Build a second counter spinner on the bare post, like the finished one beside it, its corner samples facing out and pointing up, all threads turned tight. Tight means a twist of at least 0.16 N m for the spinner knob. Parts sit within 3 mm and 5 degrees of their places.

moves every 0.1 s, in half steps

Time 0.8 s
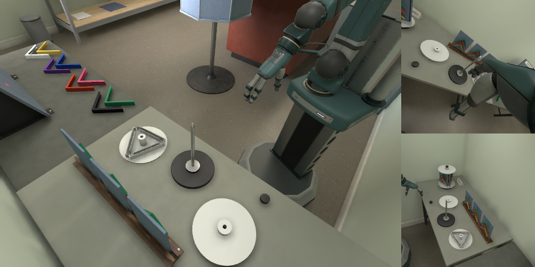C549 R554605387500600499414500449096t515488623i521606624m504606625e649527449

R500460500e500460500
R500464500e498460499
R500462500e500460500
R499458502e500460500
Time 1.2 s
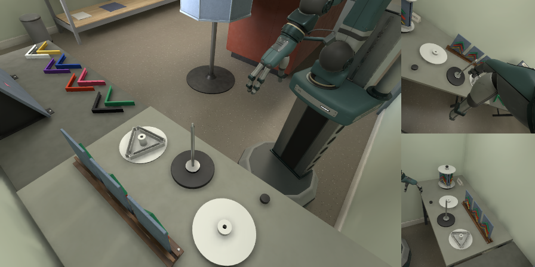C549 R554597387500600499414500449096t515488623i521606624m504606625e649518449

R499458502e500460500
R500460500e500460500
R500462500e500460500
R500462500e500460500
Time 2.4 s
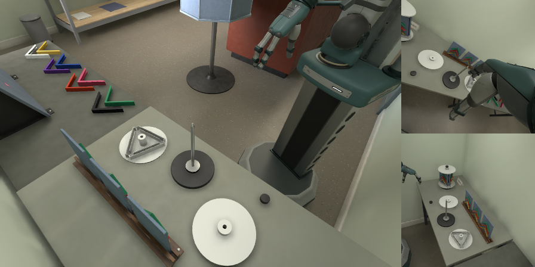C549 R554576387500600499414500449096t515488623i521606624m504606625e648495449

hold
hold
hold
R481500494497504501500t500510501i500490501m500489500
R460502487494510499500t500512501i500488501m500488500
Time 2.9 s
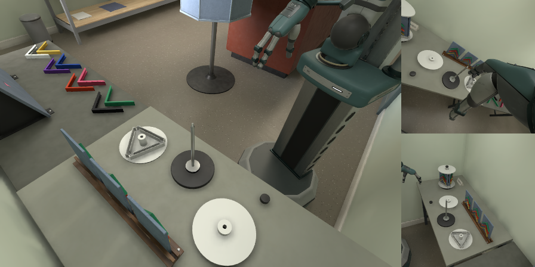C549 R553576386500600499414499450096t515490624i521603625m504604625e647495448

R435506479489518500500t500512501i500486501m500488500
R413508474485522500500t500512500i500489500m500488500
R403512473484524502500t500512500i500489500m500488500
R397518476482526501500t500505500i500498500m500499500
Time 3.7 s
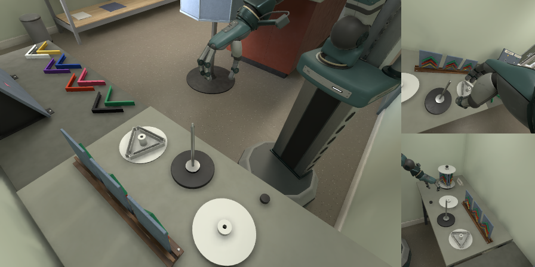C549 R513584375497597476402492483050t516517624i521580625m504583625e613497430

R401542492481524503500i500503500
R404548496481524503500
R405554503480524502500
R408558506479524504500
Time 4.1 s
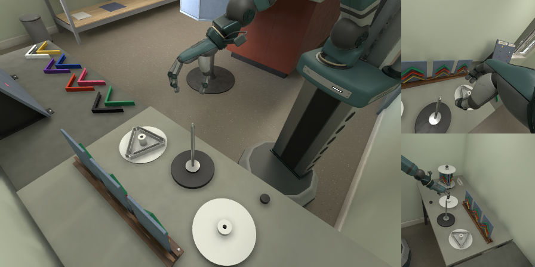C549 R492595373491593464400491502056t515512624i521582625m504583625e595505424

R411562510479524504500
R412566512481522505500
R417570517481522505500
R423574522479522504500
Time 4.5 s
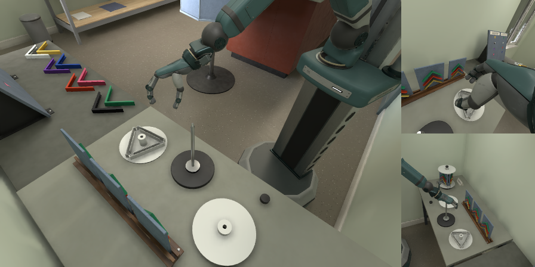C549 R472609374482586452402491520057t515511624i521582625m504583625e578517420

R428580526479522504500
R431582529479522504500
R436586532479522504500
R441588536479522504500
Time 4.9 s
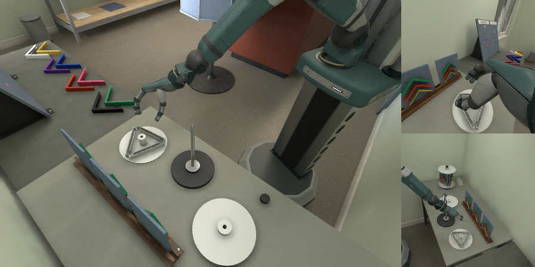C549 R457626379472577443407493537057t515511624i521582625m504583625e565534420

R448590541478522506500
R456594542478522506500
R466592540481518505500
R472586534483516504500
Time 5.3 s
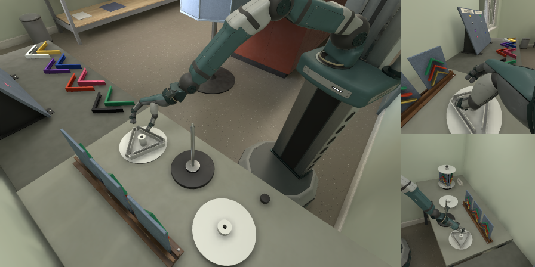C549 R447646386461567437414498551057t515511624i521582625m504583625e555553421

R483568525488510502500
R492548514495504502500
R498524506
hold
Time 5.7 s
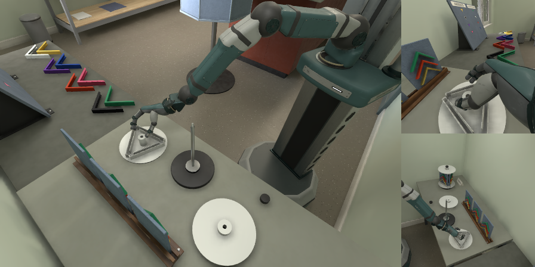C549 R444657389457563435417500555057t515511624i521582625m504583625e552564422

R499498502500500500500
hold
hold
hold
R502512501t500506500i500495500m500495500
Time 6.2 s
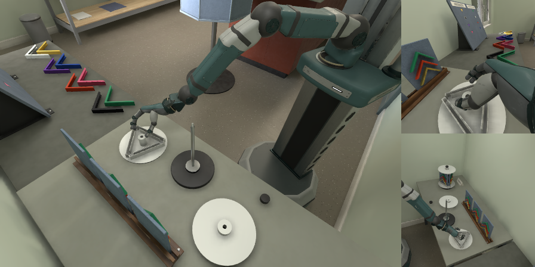C549 R444657389457563435417500555057t515511624i521582625m504583625e552564422

R502524501
R501534503i500495500
R501536503t500504500i500495500m500496500
R500530500t500504500i500495500m500496500
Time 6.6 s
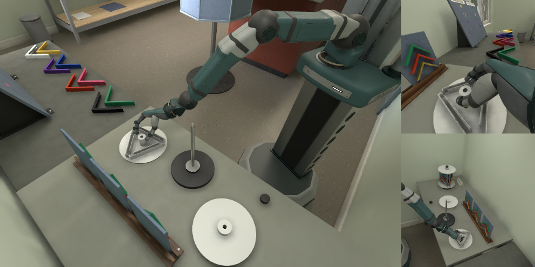C549 R444664390457563435417500555044t515517624i521576625m504577625e551569422

R500524500i500495500m500496500
R500516500t500504500i500495500m500496500
R500508500t500504500i500495500m500496500
Rt500504500i500495500m500496500
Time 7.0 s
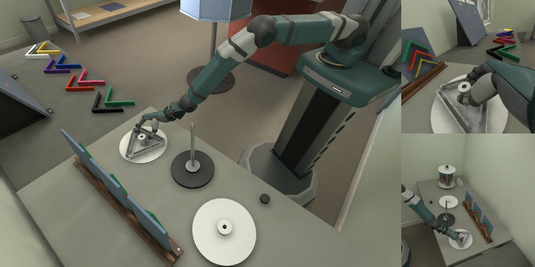C549 R444667389457563435417500555034t515522624i521570625m504572625e551573422

Rt500504500i500495500m500496500
Rt500504500i500495500m500496500
Rt500504500i500500499m500496500
Rt500499500i500501500m500496501
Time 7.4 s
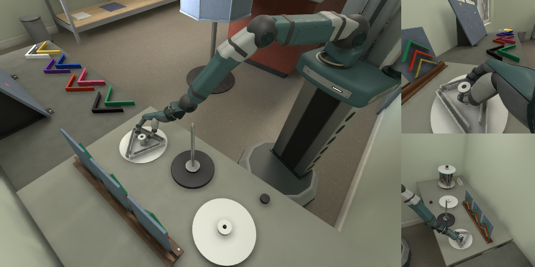C549 R444667389457563435417500555029t515524625i521568625m504568625e551573422

Rm500496501
Rt501507498i500494499m500499499
Rt501516496i500489497m500498498
Rt501514497i500492498
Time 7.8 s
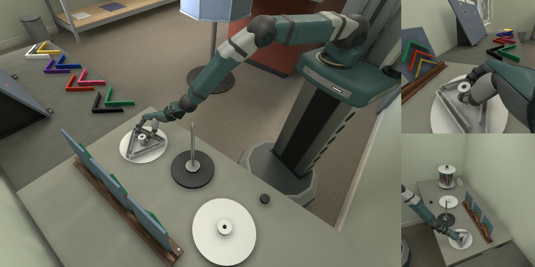C549 R444668389457563435417500555026t515525624i521566625m504567625e551573422

Rt501514497i499492498m500497499
R499498502t501514497i499491498
R500488500m500496499
R500476500t501514497
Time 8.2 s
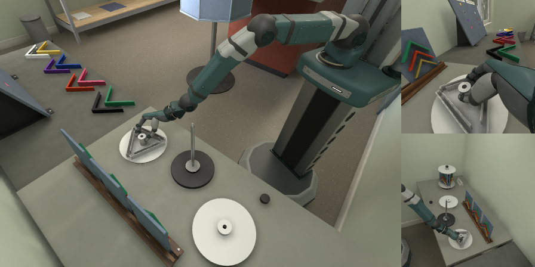C549 R444666390457563435417500555026t514526624i521566625m504567625e551572422

R500458500t502515496i500489497m500495498
R502446501t503517496i500488497m500494498
R502452501t503519495i500487496
R500464500
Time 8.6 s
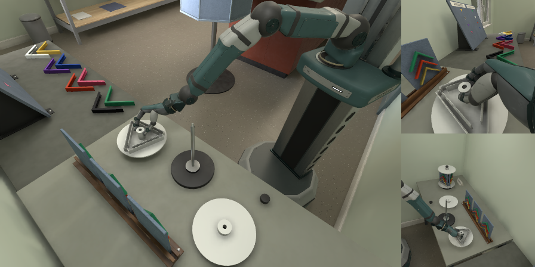C549 R444657390457563435417500555025t514526624i522566625m504567625e552564422

R498480499
Ri499488496
hold
hold
